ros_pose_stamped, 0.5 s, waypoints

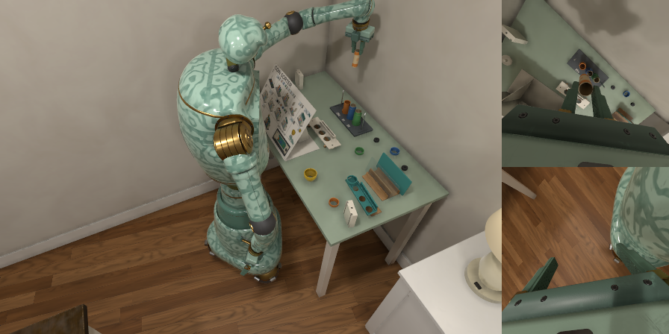R 22 -298 509, -41 -5 -91, 20 97 -15, 110. L 567 418 1143, 9 11 -99, 78 -62 0, 25. Base. Camera 174 -922 1956, -7 64 -77, 100 2 -8
right_pose: {position: {x: 0.0224, y: -0.2983, z: 0.5090}, orientation: {x: -0.113, y: -0.971, z: 0.051, w: 0.203}}
right_gripper: {position: 0.1100}
left_pose: {position: {x: 0.5671, y: 0.4180, z: 1.1426}, orientation: {x: -0.898, y: -0.433, z: -0.067, w: 0.030}}
left_gripper: {position: 0.0249}
base: {forward: 0.0000, left: 0.0000, turn_left: 0.000}

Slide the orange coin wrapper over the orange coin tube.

right_pose: {position: {x: 0.0224, y: -0.2981, z: 0.5091}, orientation: {x: -0.113, y: -0.971, z: 0.051, w: 0.203}}
left_pose: {position: {x: 0.5651, y: 0.4247, z: 0.9413}, orientation: {x: -0.899, y: -0.433, z: -0.067, w: 0.029}}
left_gripper: {position: 0.0241}
